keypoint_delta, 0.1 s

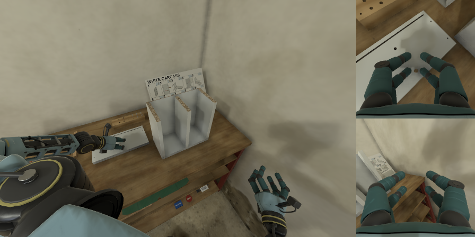R 330 495 226, 33 2 94, 90 30 -32, 40, tips 18 -28 131, 19 28 131, -19 28 131, -19 -28 131. L -316 598 451, 26 77 58, 95 -10 -29, 16, tips 19 16 131, 19 -16 131, -19 -17 131, -19 17 131. Base. Head 34 43. Camera 653, 0 68 73, 100 0 0

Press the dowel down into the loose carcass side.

R500500500504501498496499501t500500499i500500500m500500500r500500500 L500489501499502499490501501t500500500i500499500m500499500r500500500 B500500500
